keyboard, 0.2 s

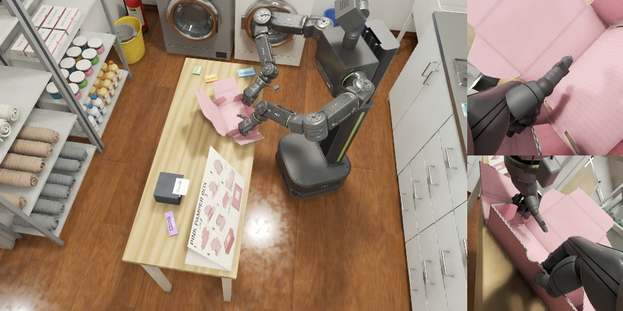R 91 1402 1160, -21 97 -16, -76 -26 -59, 0, tips 15 32 103, 17 42 105, 4 39 103, -10 38 102, -24 40 92. L 64 1428 999, 0 100 0, 97 0 24, 0, tips 89 -53 52, 14 -38 51, 5 -34 54, -8 -32 49, -18 -32 45. Base. Camera 1448, 1 86 52, 100 -1 0

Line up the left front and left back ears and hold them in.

R> a4 f3 s1 i2 l2 L> d1
